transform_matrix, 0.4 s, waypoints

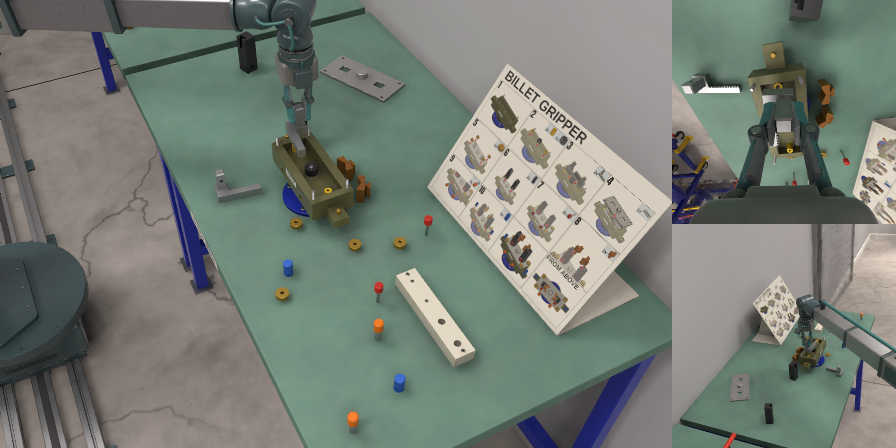R 718 -512 163, 0 1 -100, 99 -13 0, 18. Base. Camera 265 -1537 1027, 32 61 -73, 89 -46 0
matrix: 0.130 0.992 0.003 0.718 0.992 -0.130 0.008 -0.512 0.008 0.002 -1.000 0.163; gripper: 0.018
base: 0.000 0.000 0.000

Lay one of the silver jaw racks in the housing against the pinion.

matrix: 0.018 1.000 -0.001 0.709 1.000 -0.018 0.001 -0.530 0.001 -0.001 -1.000 0.140; gripper: 0.009
